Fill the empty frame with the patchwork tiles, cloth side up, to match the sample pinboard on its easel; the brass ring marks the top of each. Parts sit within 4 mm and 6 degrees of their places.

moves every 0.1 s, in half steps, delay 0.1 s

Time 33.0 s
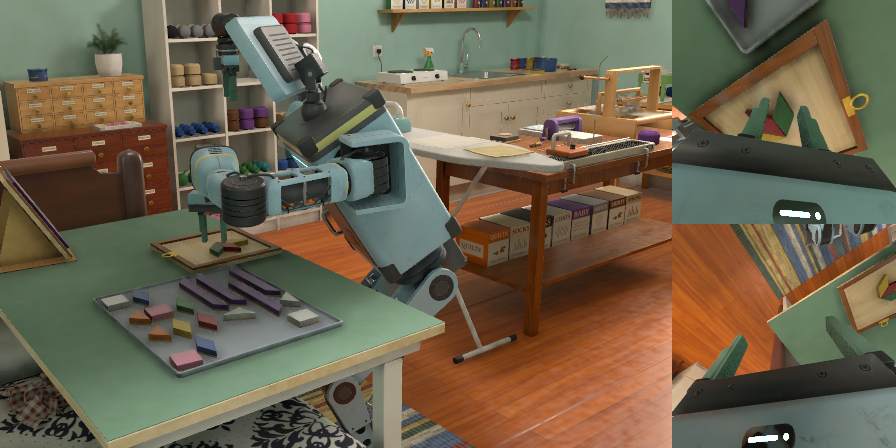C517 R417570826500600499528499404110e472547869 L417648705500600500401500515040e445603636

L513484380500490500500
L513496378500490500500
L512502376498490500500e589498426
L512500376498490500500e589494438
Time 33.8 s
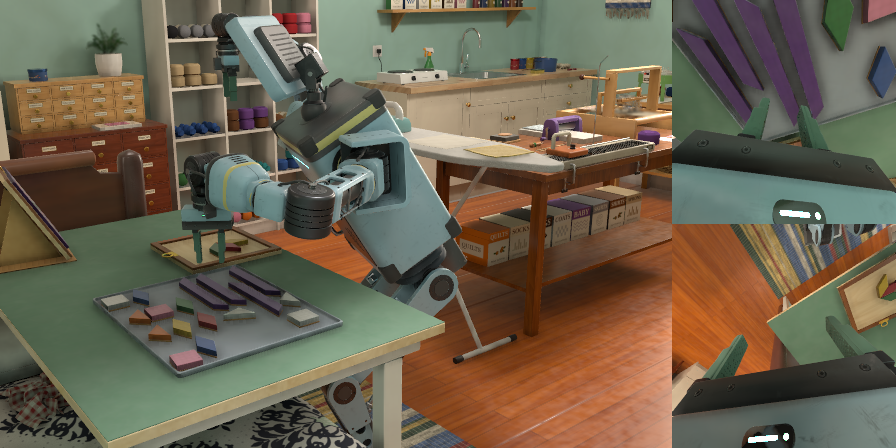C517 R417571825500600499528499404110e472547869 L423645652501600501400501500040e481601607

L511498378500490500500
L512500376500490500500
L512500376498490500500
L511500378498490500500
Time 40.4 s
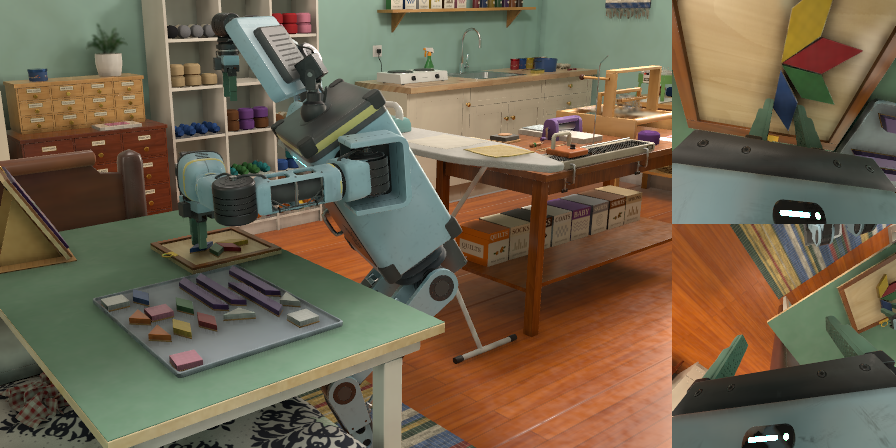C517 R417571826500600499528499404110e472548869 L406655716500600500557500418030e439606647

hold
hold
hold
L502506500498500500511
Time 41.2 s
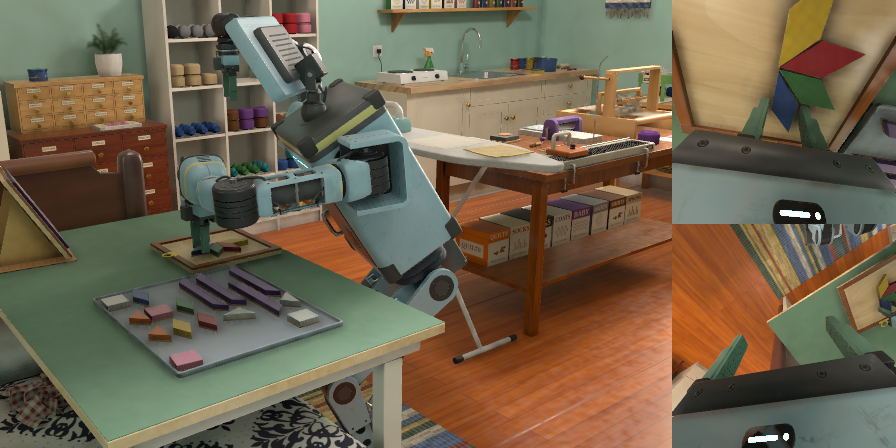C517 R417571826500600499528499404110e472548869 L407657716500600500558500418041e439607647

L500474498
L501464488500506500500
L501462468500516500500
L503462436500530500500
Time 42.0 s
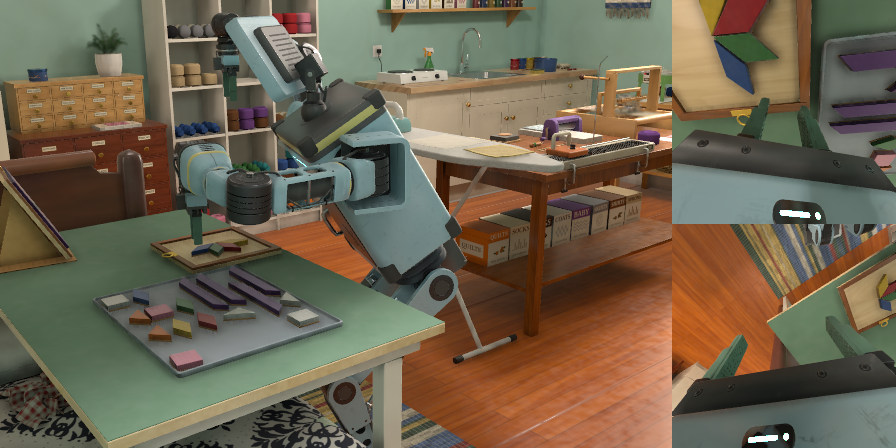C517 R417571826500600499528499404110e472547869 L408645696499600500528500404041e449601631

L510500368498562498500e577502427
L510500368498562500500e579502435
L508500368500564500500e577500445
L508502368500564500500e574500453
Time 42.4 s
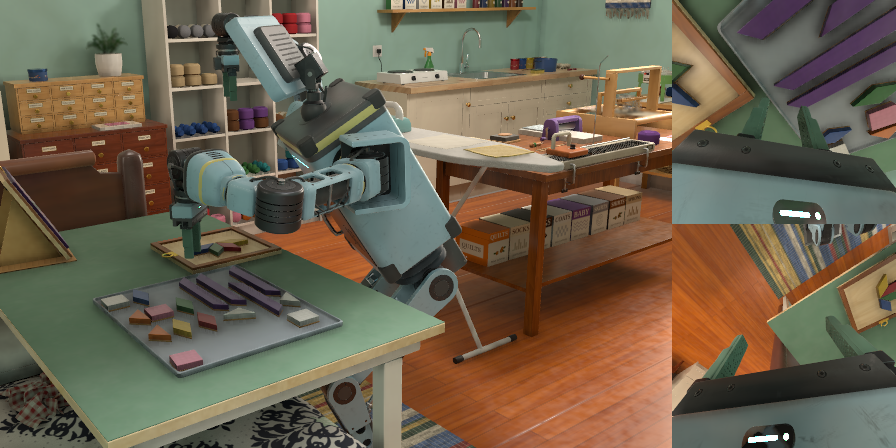C517 R417571826500600499528499404110e472547869 L410644665500600500477500403041e466601615

L508500370498562500500e570498461
L510500370498562500500e563500469
L510500370498562500500e559498475
L510502368498564500500
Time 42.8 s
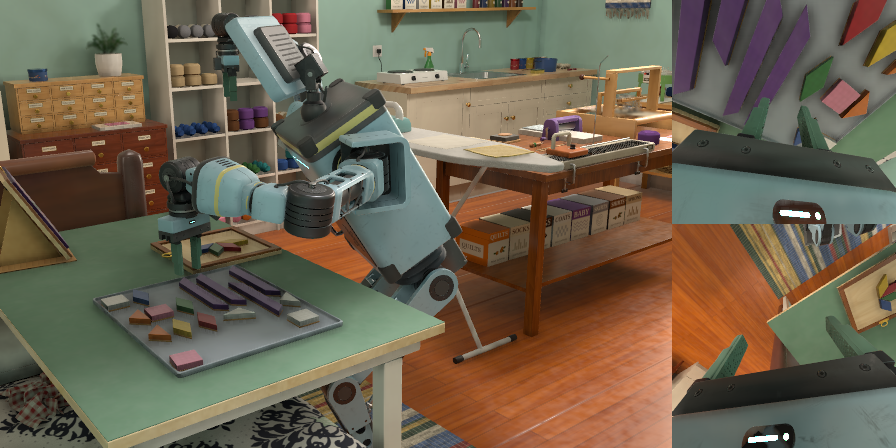C517 R417571826500600499528499404110e472547869 L412645636500600501436500423041e481601607

L508504370498564500500
L508516376500560500500
L507530390500552500500
L506534414498542500500
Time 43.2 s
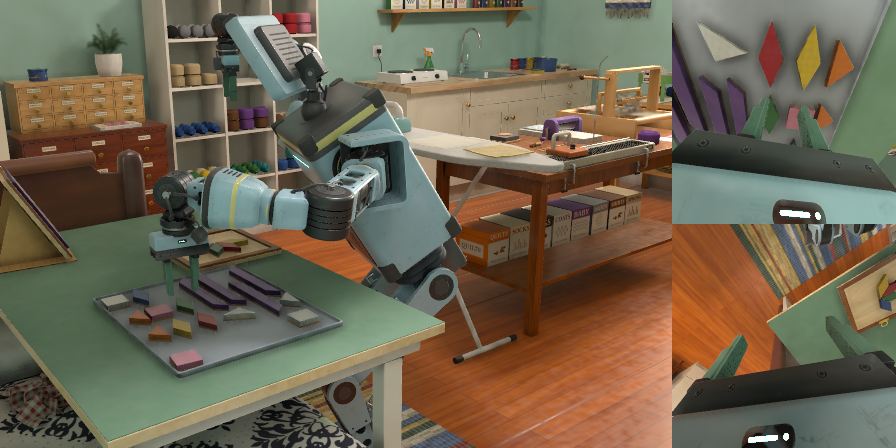C517 R417571826500600499528499404110e472547869 L414647609500600501409500459041e490601603

L503526440498530500500
L501516468498518500500
L499508488
hold
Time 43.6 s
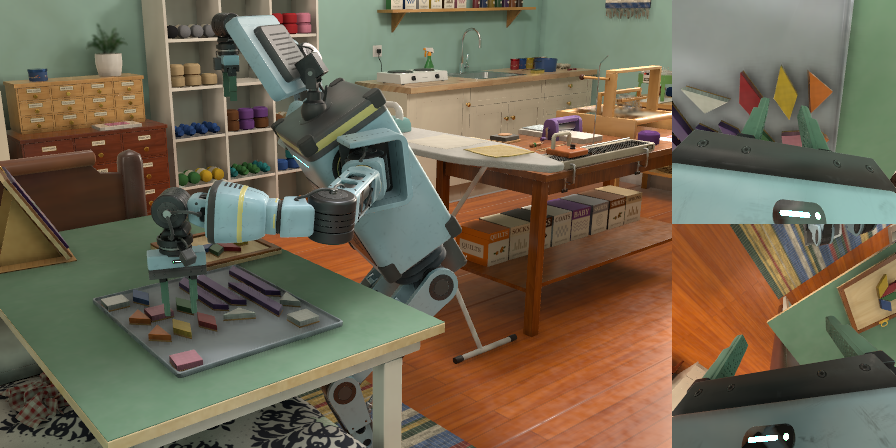C517 R417571825500600499528499404110e472547869 L415652598500600500403500477041e492603603

hold
hold
L500514502
L500530502
L500534500e502506500
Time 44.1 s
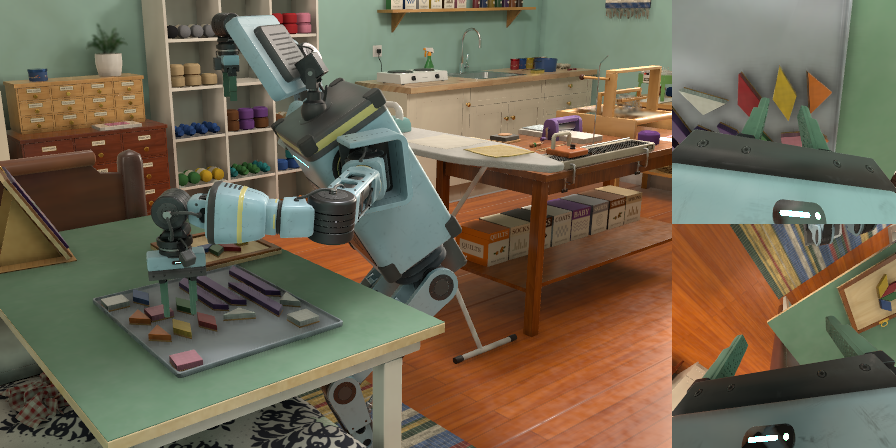C517 R417571826500600499528499404110e472547869 L415653598500600500403500477041e492603603

L500528500e502504500
L500516500e502502500
Le502502500
hold
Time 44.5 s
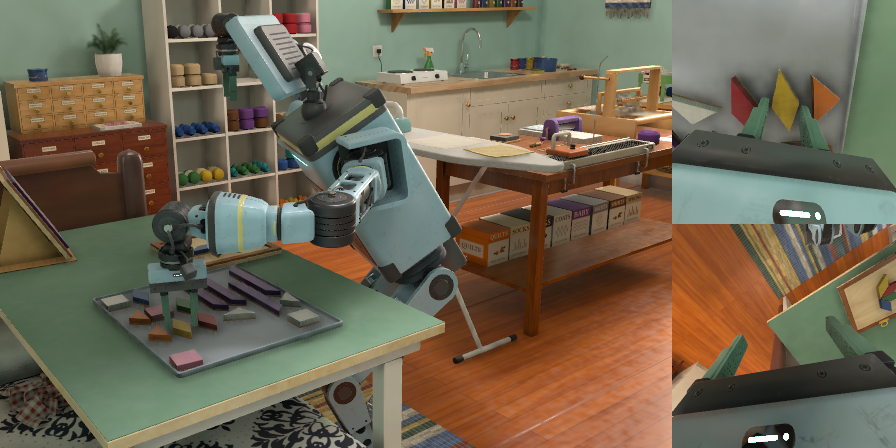C517 R417570825500600499528500404110e472547869 L415659598500600500403500477041e492605603

hold
L500500500500500500487
hold
hold
hold
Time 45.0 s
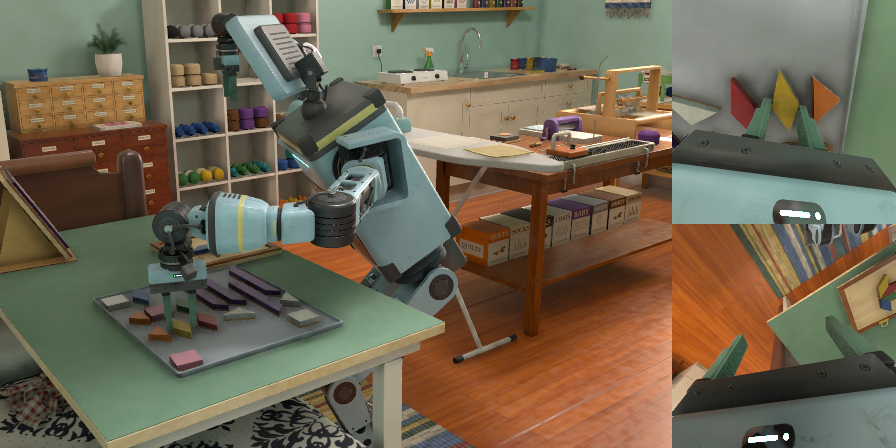C517 R417571826500600499528500404110e472547869 L415659598500600500403500477034e492605603

L500490500
L500472500
L497460512500498500495
L497462532500492500500
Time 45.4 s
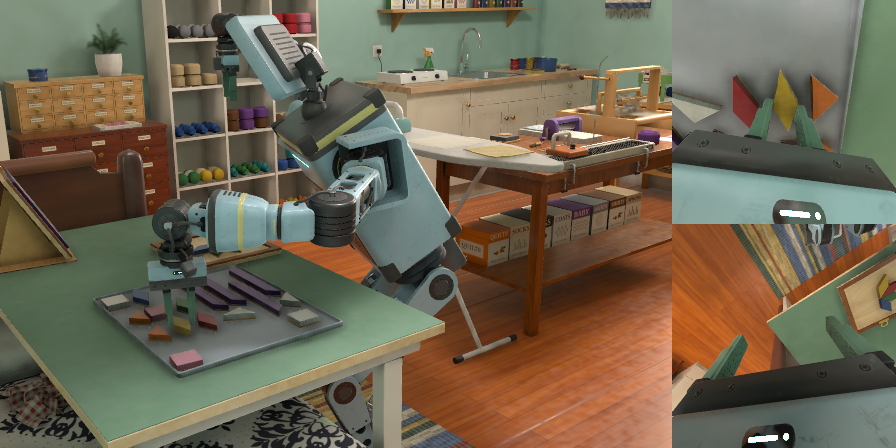C517 R417571825500600499528500404110e472547869 L415656598500600500403500477031e492604603

L493460560500484500500
L490452590500476500500e486482503
L487460614500472500500
L488480624502468500500
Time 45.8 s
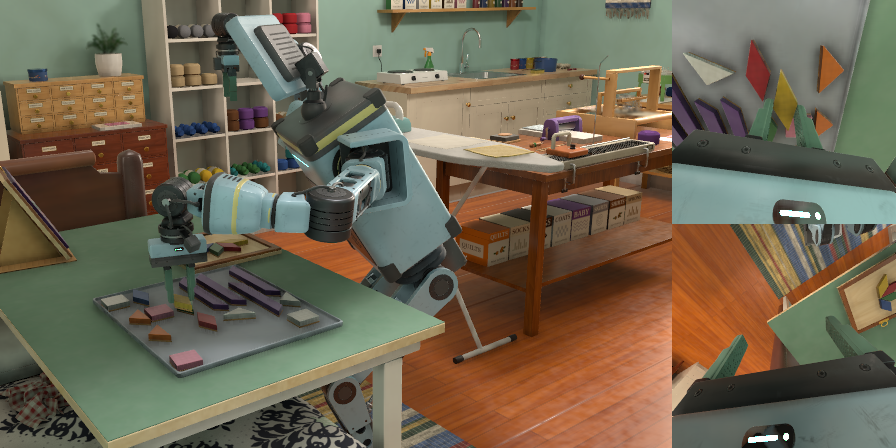C517 R417571825500600499528500404110e472547869 L413647610500600500406499466030e490601603

L486494626502466500500
L486502626502466498500
L486502628502466500500e441498527
L486500628500466500500e439494531
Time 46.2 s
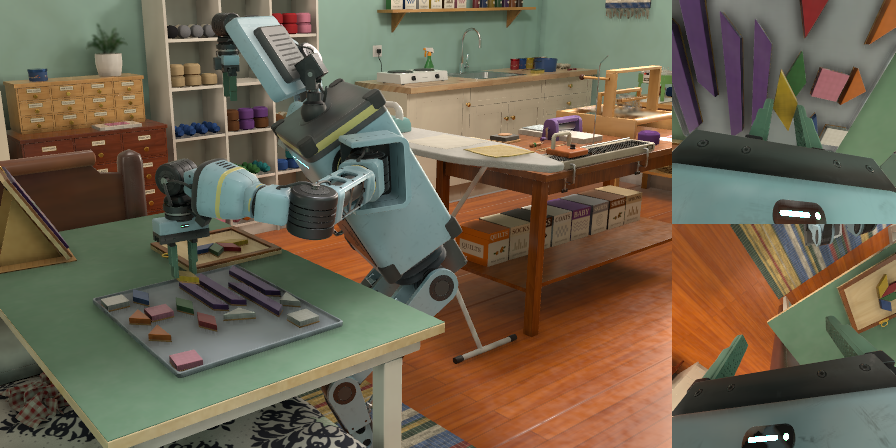C517 R417570825500600499528500404110e472547869 L411645637500600500417500444030e481602607

L486498626500468500500e432498539
L486502626502468500500e428502547
L486502626502466500500e425500555
L486500626500466500500e423500565
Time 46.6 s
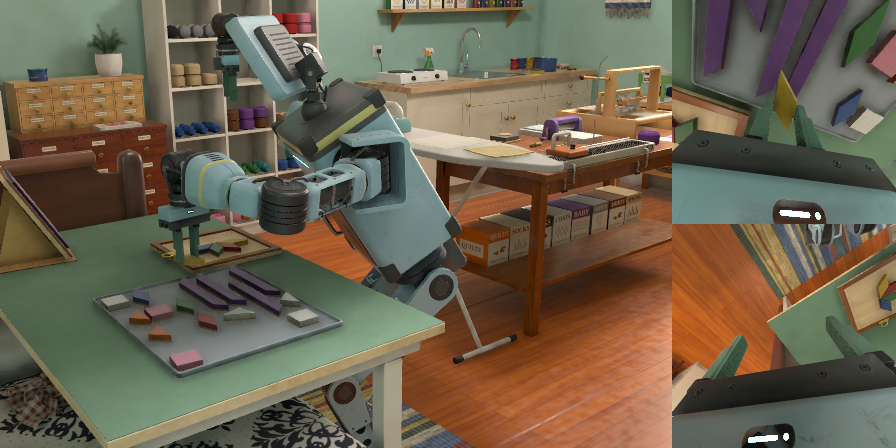C517 R417571826500600499528500404110e472547869 L408645664500600500433500426030e466601615

L486498626500466500500e427498569
L484500627502466500500e431498575
L486500626502466500500e434498583
L486500626500466500500e438496591
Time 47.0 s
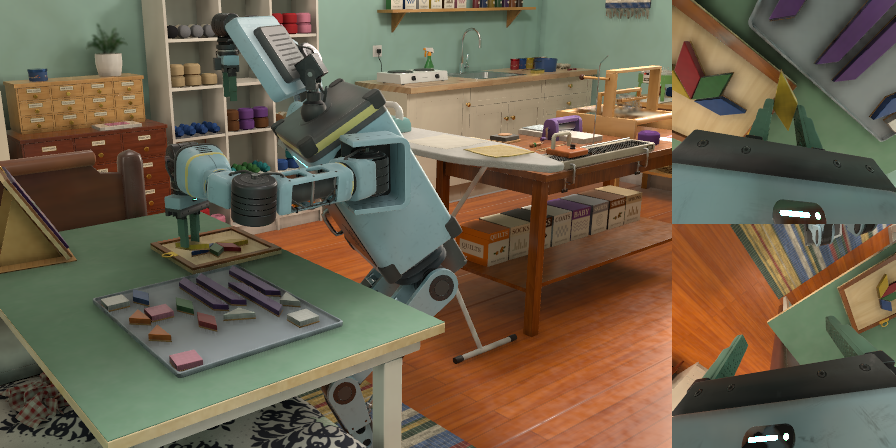C517 R417571826500600500528500404110e472547869 L404645692500600500454500411030e450601630

L487510620500468502500
L489526608502472502500
L490530584502478500500
L493524556500484500500
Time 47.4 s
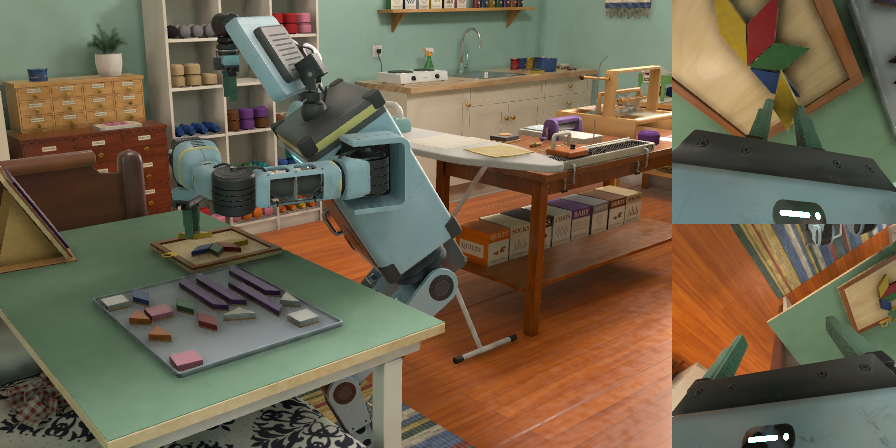C517 R417571826500600499528500404110e472547869 L402647717500600500476500403030e438601650

L497514532
L499506512502498502500
L500502502
hold
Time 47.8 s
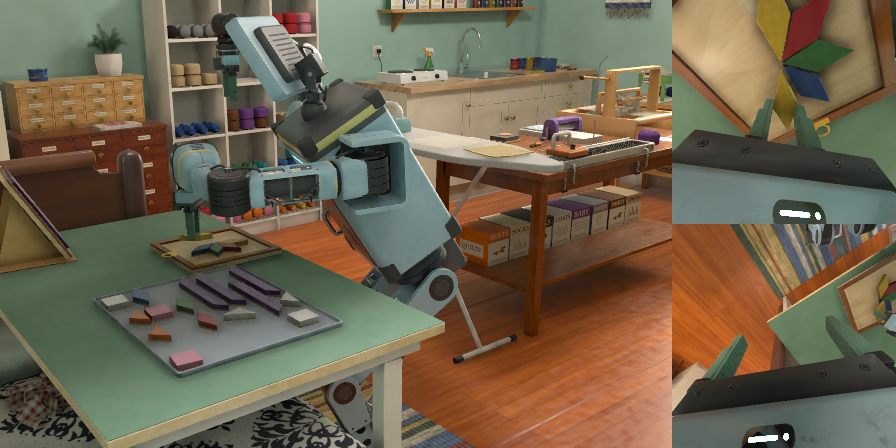C517 R417571826500600499528500404110e472547869 L401651726500600500483500401030e435603657

hold
L498506500
L498514502500498500500
L498520502
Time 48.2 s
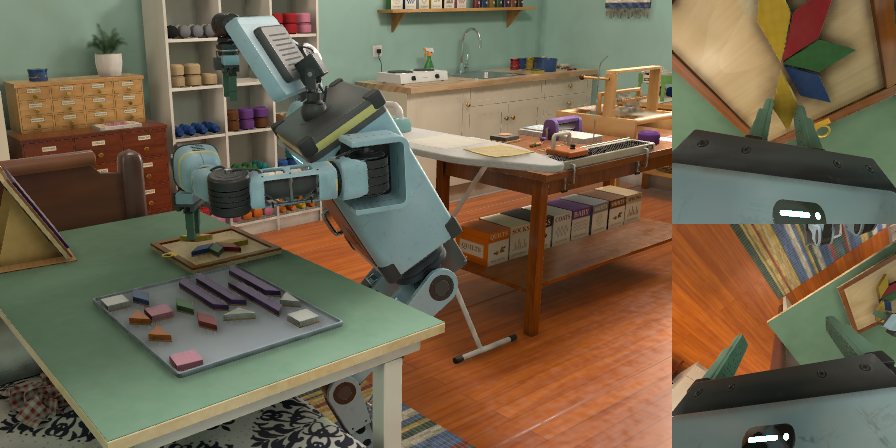C517 R417571826500600499528499404110e472547869 L401652726500600500483500401030e435604656

L500520500
L502520496
L506520492
L504512494
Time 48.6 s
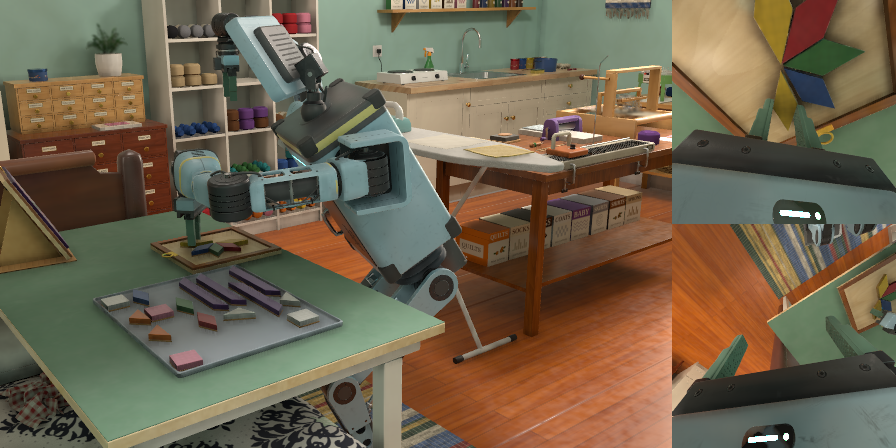C517 R417571826500600499528499404110e472547869 L401656725500600500484500401030e435606656

hold
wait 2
L500500500500500500511
hold
hold
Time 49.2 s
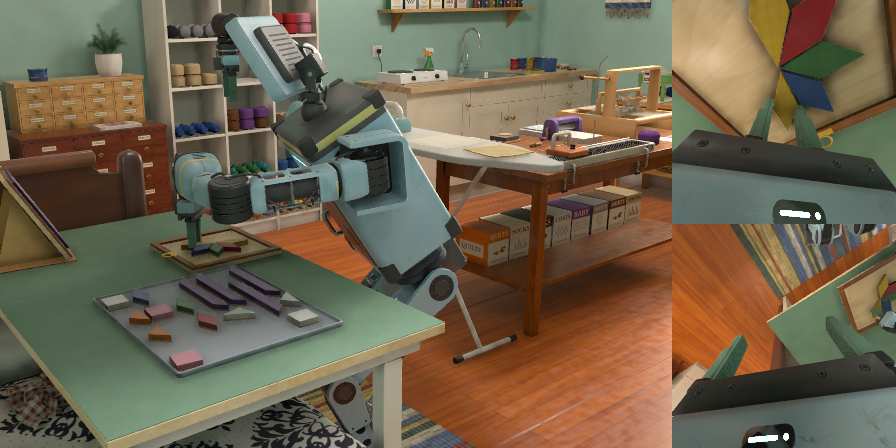C517 R417571826500600499528499404110e472547869 L401657725500600500484500401031e436607655

hold
L500492500e498486502
L500476500
L503464488500504500500
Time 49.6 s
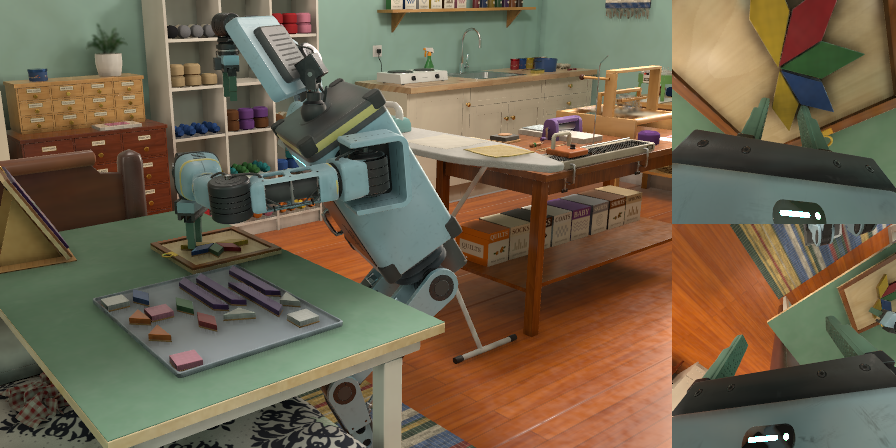C517 R417571825500600499528500404110e472547869 L401656725500600500484500401041e436606655

L507462468500510500500
L513462437500518500500
L518462403500526500500
L525472379500534498500
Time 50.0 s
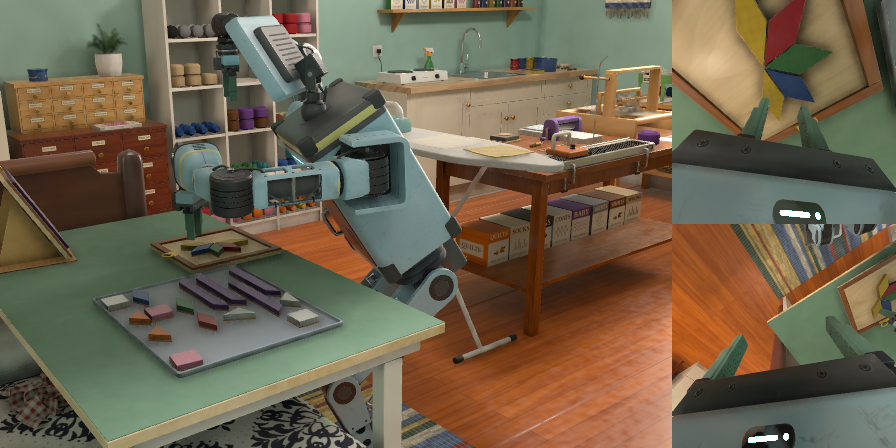C517 R417571826500600499528499404110e472547869 L403648718499600500477500403041e438602649

L528486369500538498500e567494397
L528498367498538500500e574496403
L528500369498538500500e580500412
L528500369498538498500e588502416
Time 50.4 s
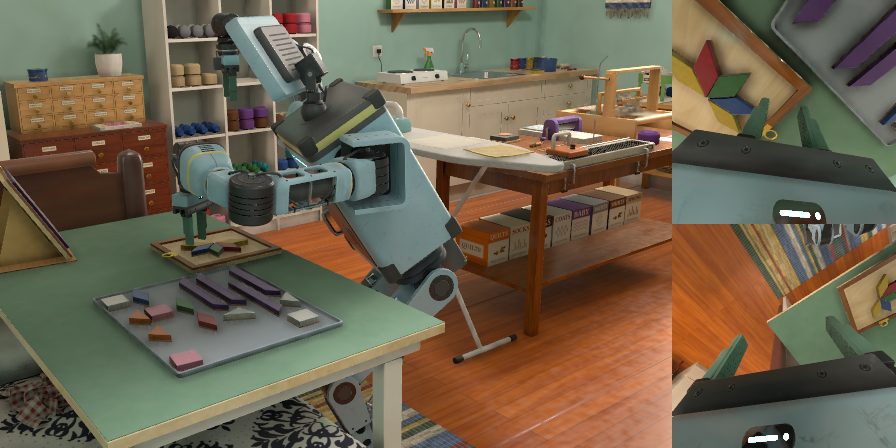C517 R417570825500600499528499404110e472547869 L408645691499600501452500412041e452601627

L528500367500536498500e589502428
L526500369500536500500e595502434
L528500369498538500500e595500444
L528500369498538500500e588500456
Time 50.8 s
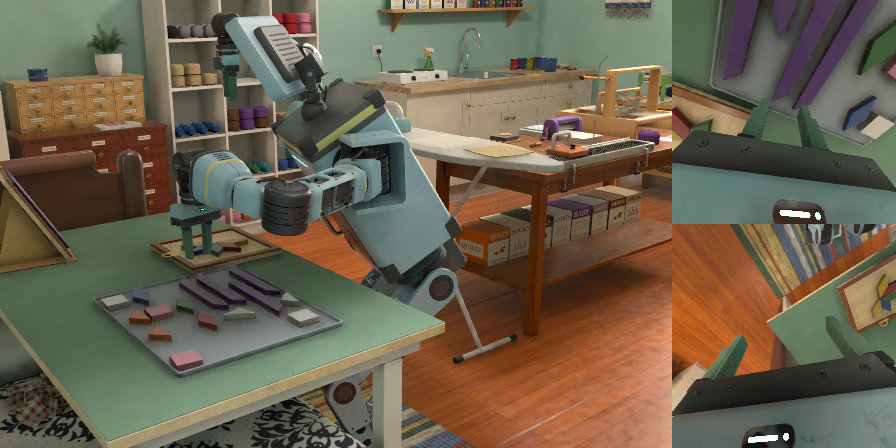C517 R417570825500600499528499404110e472547869 L414645662500600501430500429041e472601611

L526500369500538500500e586498464
L526502369500538500500e579498472
L528502369498538500500e571498479
L526514377498536500500e563504485
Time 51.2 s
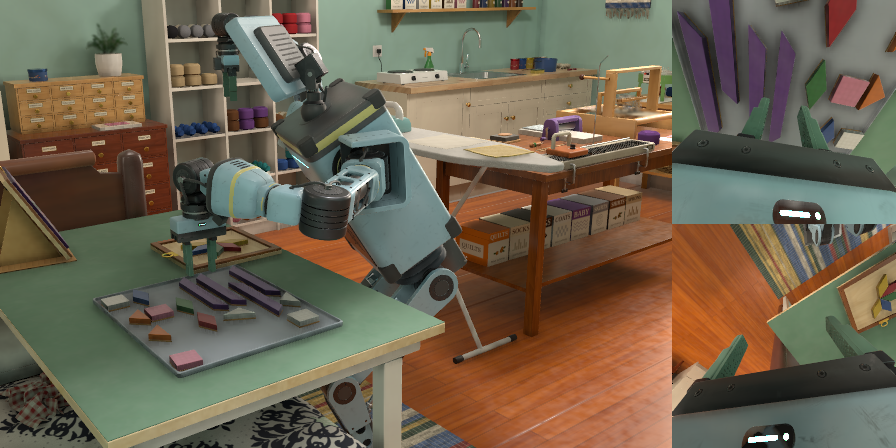C517 R417571826500600499528499404110e472548869 L420645634500600501413500451041e491601603

L523530391498532500500e548506490
L518538413498526498500e536508494
L511528440498518500500e520504497
L505514468500510500500
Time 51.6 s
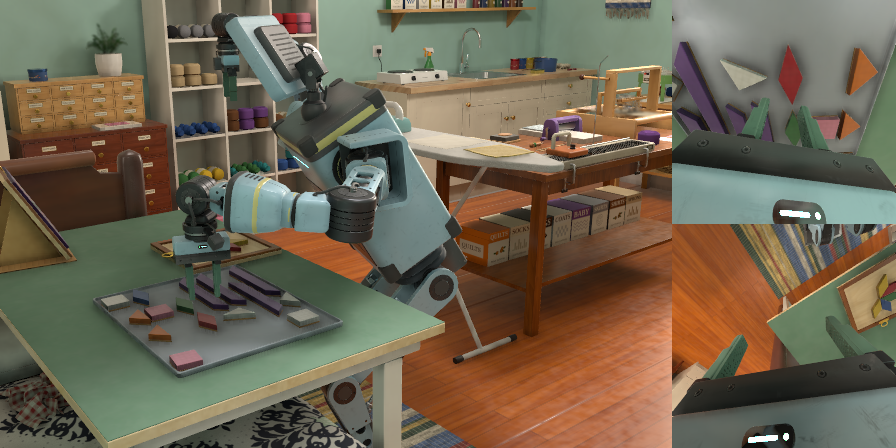C517 R417571825500600499528499404110e472547869 L426650610500600500404500473041e502602601

L503504488
hold
hold
L500516500
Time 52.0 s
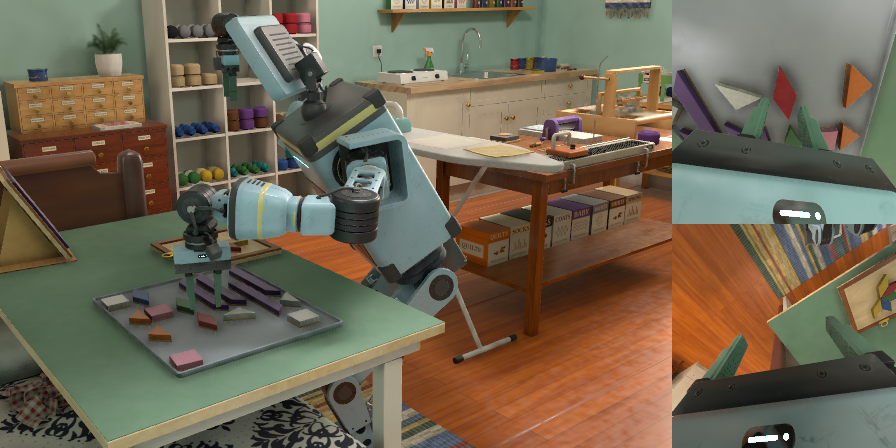C517 R417571826500600499528499404110e472547869 L426652606500600500403500477041e503602601

L500532500
L500536500
L500528500
L500516500
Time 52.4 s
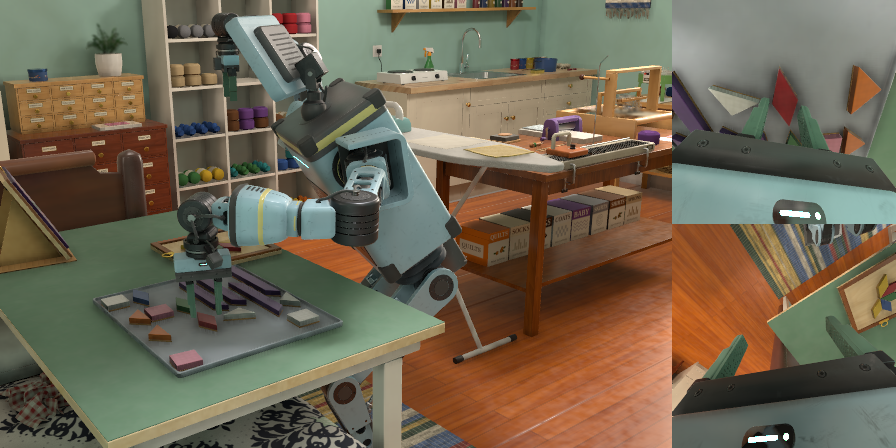C517 R417571825500600499528500404110e472547869 L426657606500600500403500477041e503604601

hold
hold
L500500500500502500487
hold
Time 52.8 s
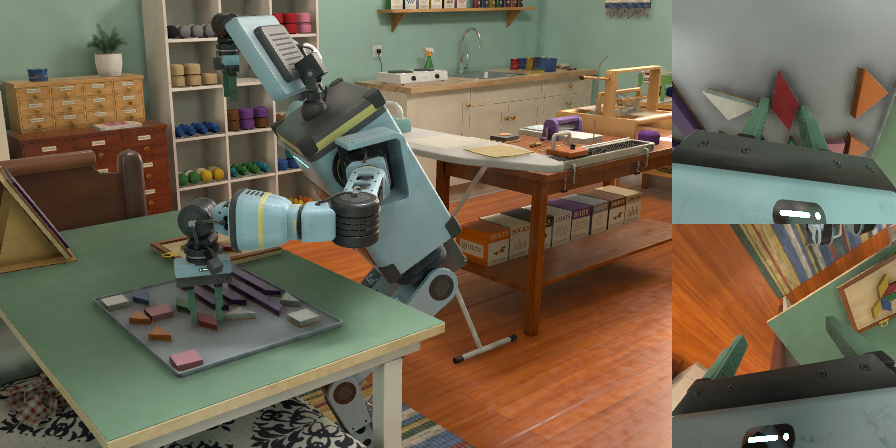C517 R417571826500600499528499404110e472547869 L426659606500600500403500477041e503604601

hold
hold
hold
hold
L500496500500500500495
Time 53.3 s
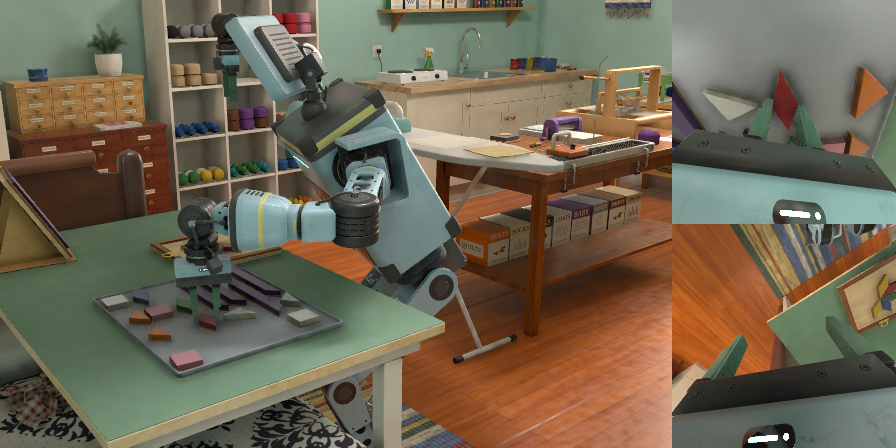C517 R417571826500600499528499404110e472547869 L426659606500600500402500478031e503604601

L500482500
L500466504
L497460522500498500500
L492460544500496500500
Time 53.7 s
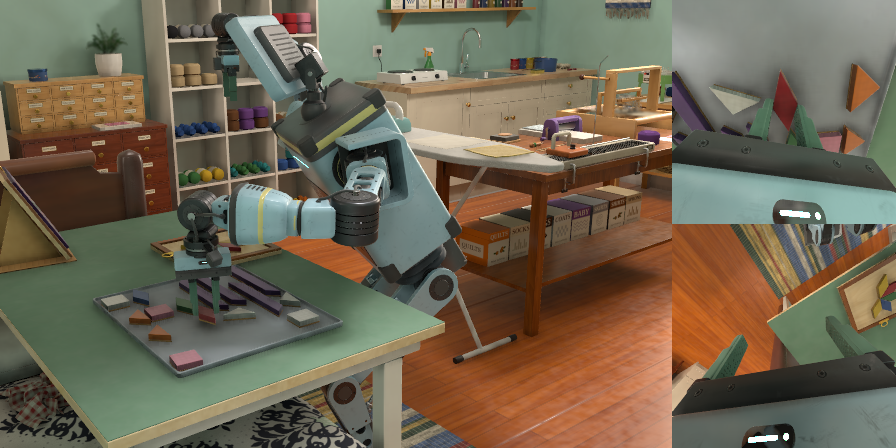C517 R417571825500600499528500404110e472547869 L426654607500600500402500478030e503604601

L487456577500492500500
L481454605500490500500e456486508
L479470621500490500500e445488512
L478490625500490500500e431496519
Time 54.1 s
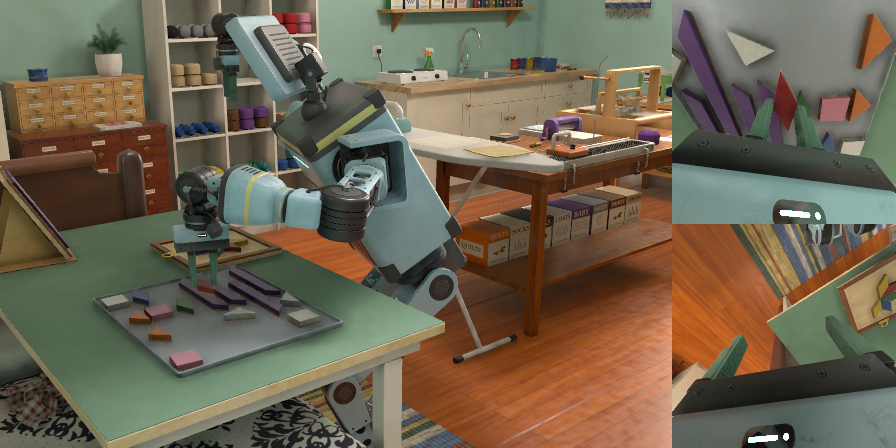C517 R417570825500600499528500404110e472547869 L424646622500600500404500473030e498602601

L478500629500488498500e423502525
L476502627502488500500e416502532
L476500627502490500500e414502538
L478500627502490500500e414502544
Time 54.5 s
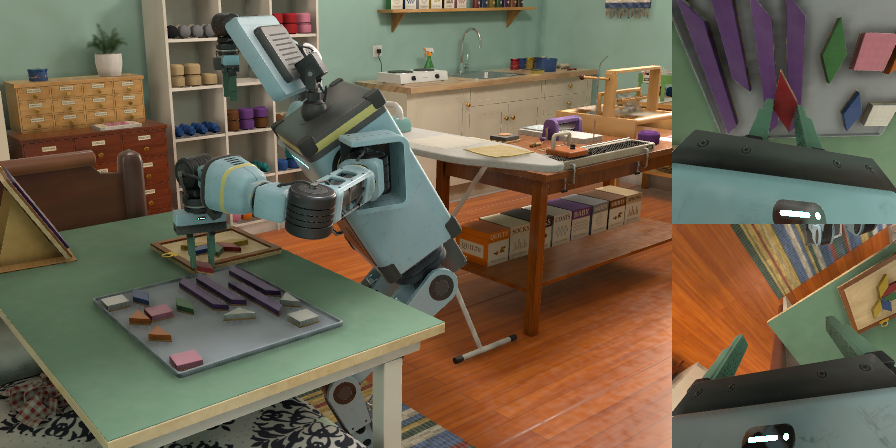C517 R417571825500600500528500404110e472547869 L418645652500600500407500464030e482601606

L478500629500488500500e409500556
L478500629500488500500e411498562
L476500627502488500500e413498572
L478502627502488500500e418500578
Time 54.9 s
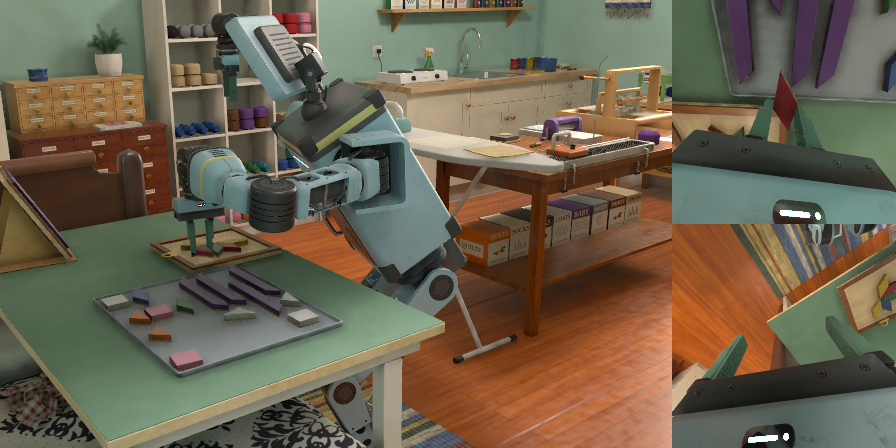C517 R417571826500600499528500404110e472547869 L413645680501600500410500456030e462601618

L478498627500490502500
L478500627500490502500
L476500627502488500500
L478504625502488500500
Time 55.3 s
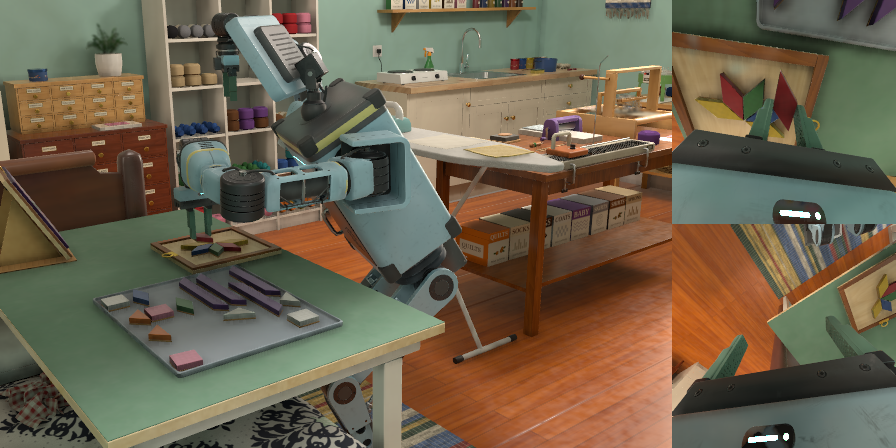C517 R417571826500600499528500404110e472547869 L408645708500600500414500449030e445601637

L481516615500490502500e455500600
L484530599500492502500e468504587
L487528571
L492520544502496500500
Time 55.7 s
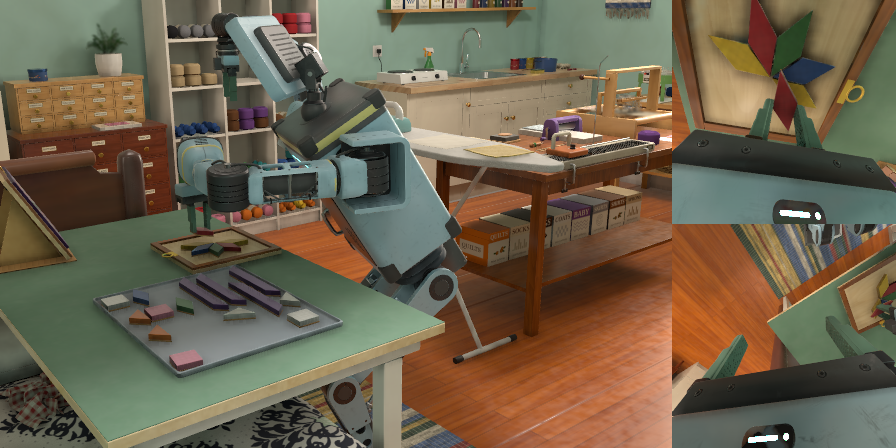C517 R417571826500600499528500404110e472547869 L404649731500600499418500443030e434601659

L495510518
L498504504
hold
hold
L500508502500502500500
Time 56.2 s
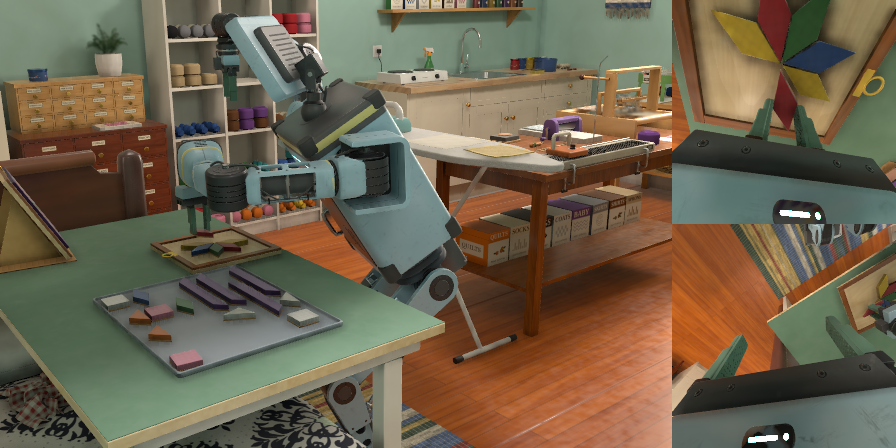C517 R417570825500600499528500404110e472547869 L403651735500600500419500442030e433603664

L500516504
L500518502
L500518500
L500520494
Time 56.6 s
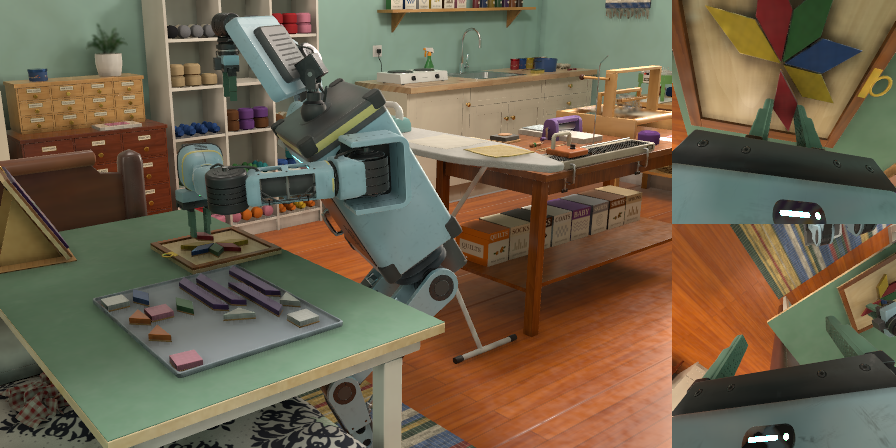C517 R417571826500600499528499404110e472547869 L403654736500600500418500442030e433604664

L500520492
L498512494
hold
L500500498
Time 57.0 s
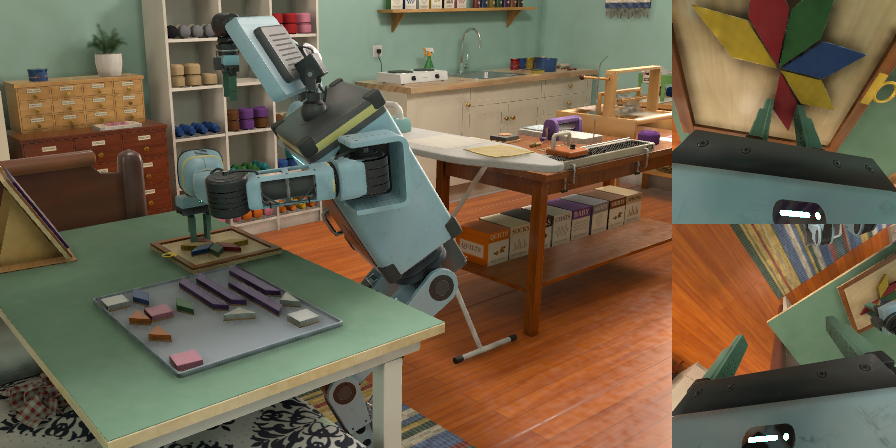C517 R417571825500600499528500404110e472547869 L403657735500600500418500442030e433606663

hold
hold
L500500500500500500511
hold
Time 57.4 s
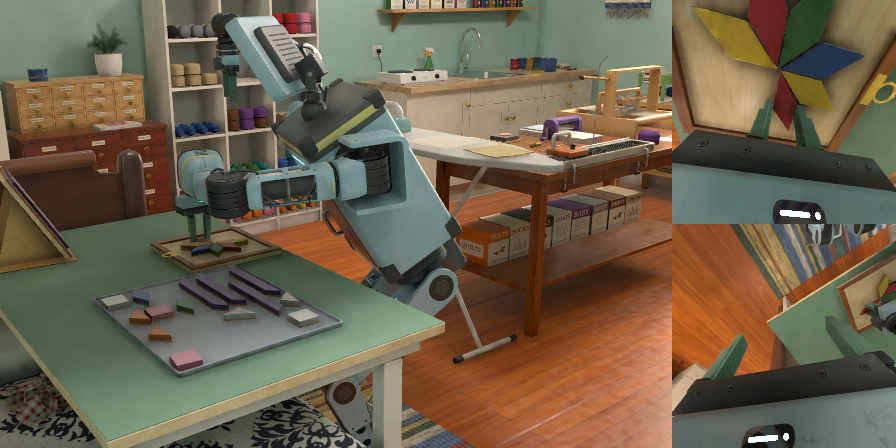C517 R417571825500600499528499404110e472547869 L403657734500600500418500442030e433606663

hold
hold
L500498500
L500484500
L500468498
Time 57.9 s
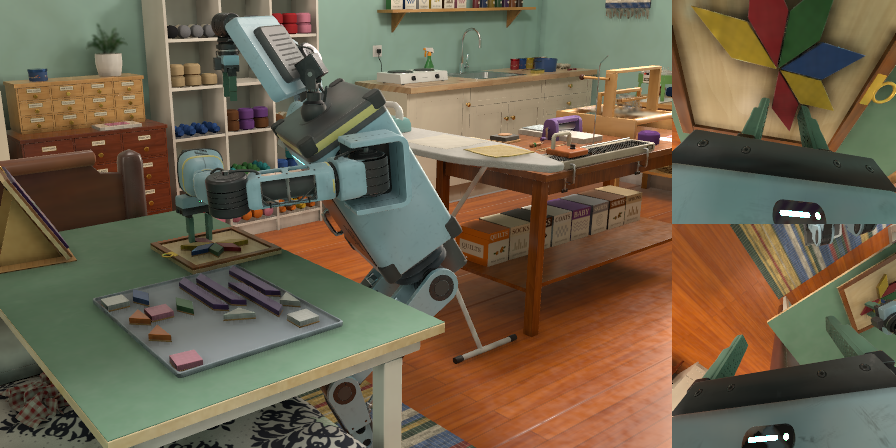C517 R417571826500600499528499404110e472547869 L403657734500600500418500442041e433606663

L501464482500502500500
L502466458500506500500
L505462426500508500500e519476437
L506462400500510500500e530476417
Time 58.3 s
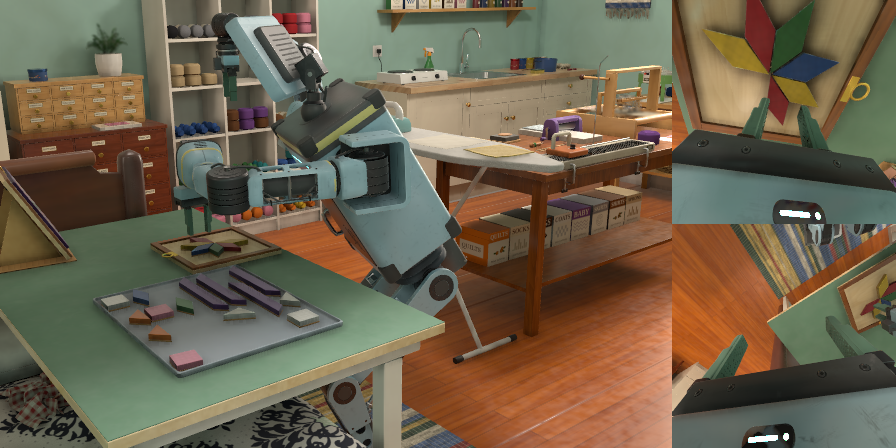C517 R417571826500600499528499404110e472547869 L404649728500600500417500445041e434603659

L509476386500512500500e540490408
L509492382500512500500e548500406
L509500382500512498500e554504410
L507500382498512498500e558502419
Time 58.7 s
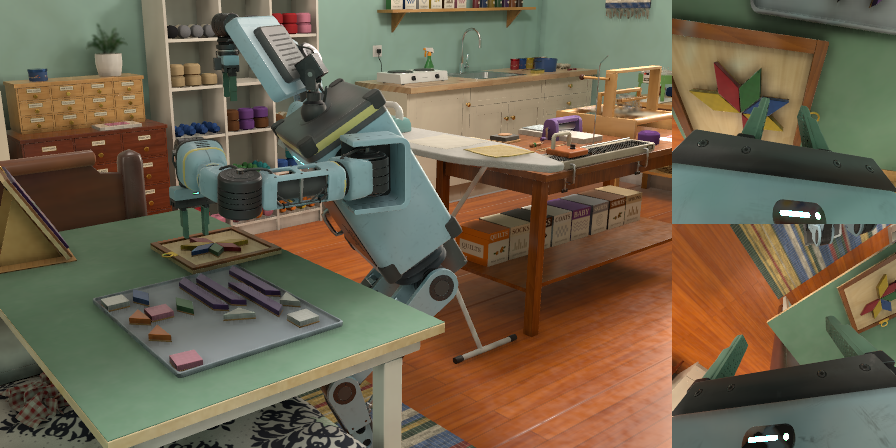C517 R417571825500600499528499404110e472548869 L406645704500600501412500452041e443600640

L507500382498512500500e564502423
L507500382500512500500e567502427
L509500380500512500500e569502435
L509500380498512500500e569500443
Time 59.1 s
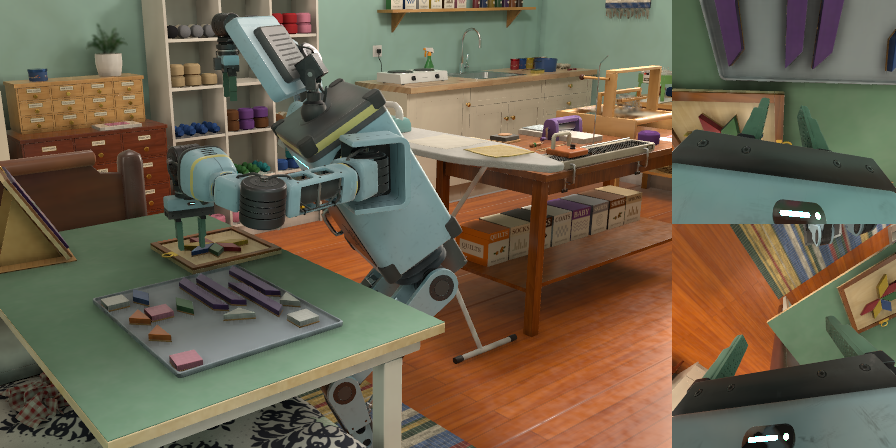C517 R417571826500600499528499404110e472547869 L407645678500600501408500460041e457601623

L507500382498512500500e568498449
L509504382500512498500e564500457
L507504382500512500500
L507510384498512500500
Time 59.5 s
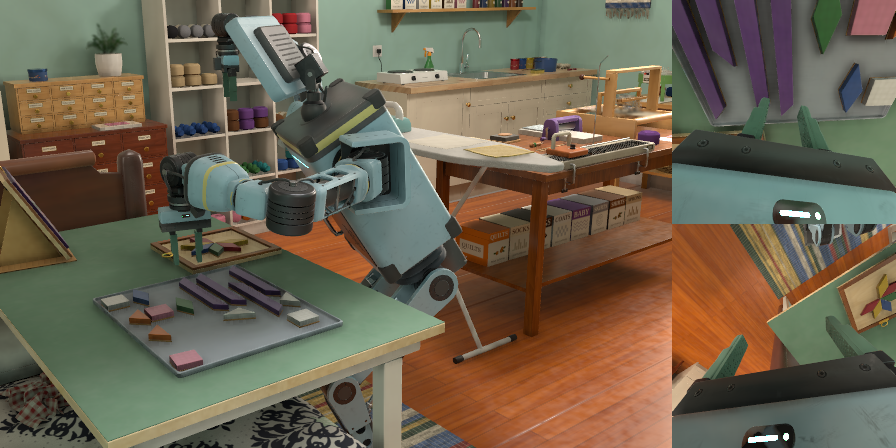C517 R417571826500600499528499404110e472547869 L409645652500600501405500469041e472601611

L509524394498512500500
L506534410500510500500
L503530434500506500500
L502518458498504500500
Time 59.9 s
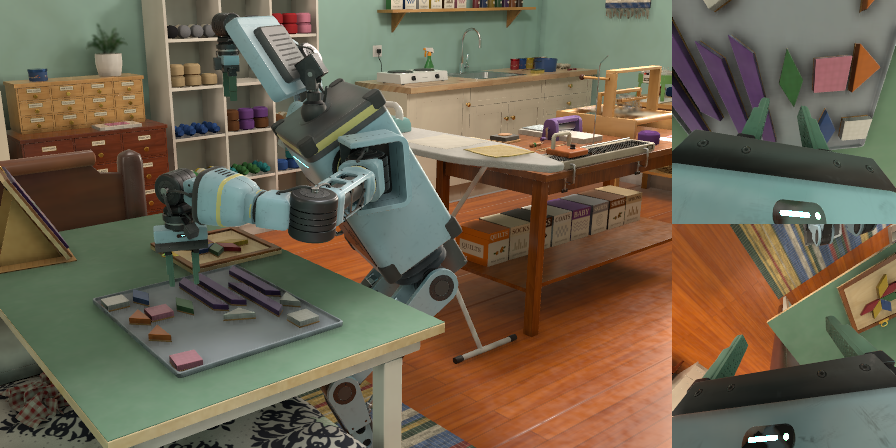C517 R417570825500600499528499404110e472547869 L411650631500600501403500476041e483603606

L501508480
hold
L500500500500500500500
hold
L500502500
L500516500
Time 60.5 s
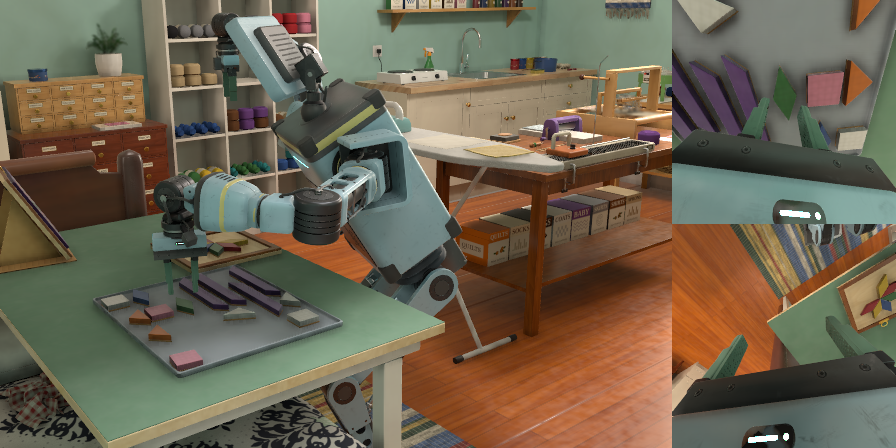C517 R417571826500600499528499404110e472547869 L411652627500600500402500478041e485604605

L500530500
L500534502e500502500
L500530500e500500500
L500516500e500502500
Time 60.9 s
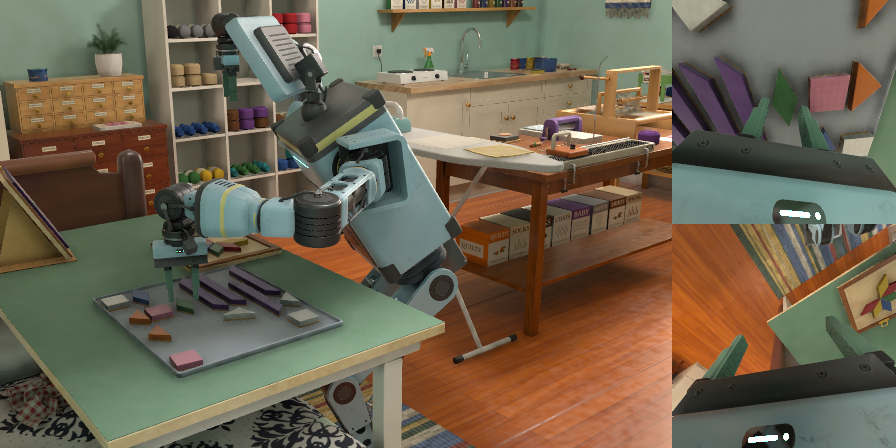C517 R417571825500600499528500404110e472547869 L411657627500600500402500478041e485605605

Le500502500
hold
hold
L500500500500500500487
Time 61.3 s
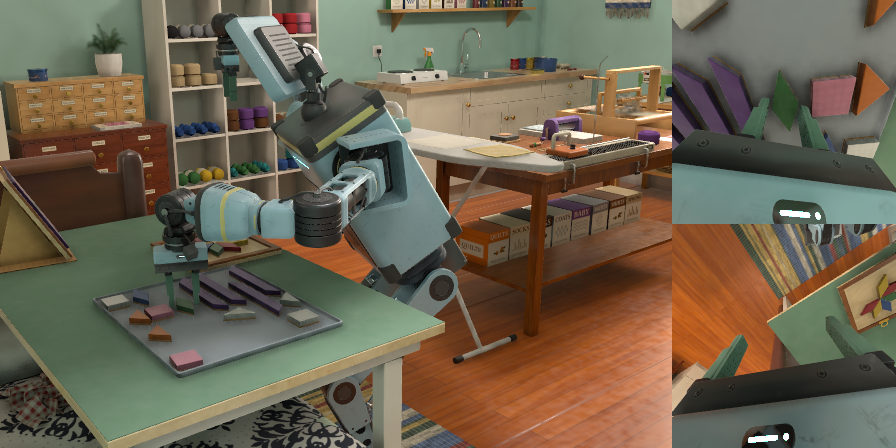C517 R417571826500600499528499404110e472547869 L411659627500600500402500478041e485605605

hold
hold
hold
hold
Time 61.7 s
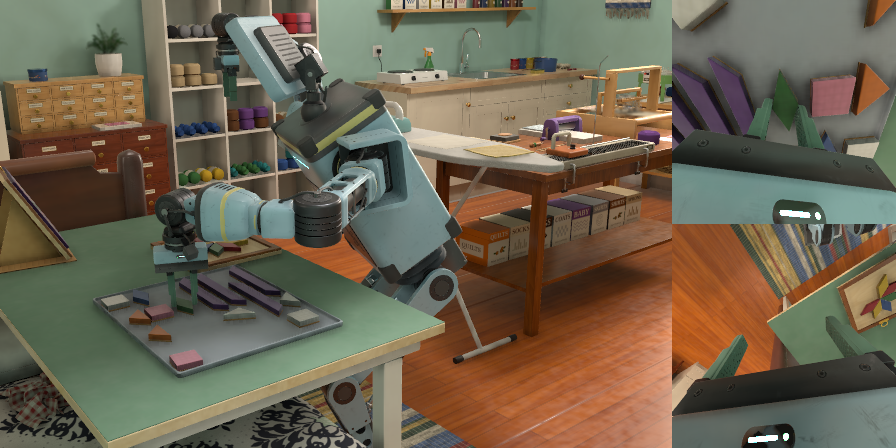C517 R417571826500600499528500404110e472547869 L411659627500600500402500478032e485605605

hold
L500490500500500500495
L500472500
L499460512
L501460532500502500500
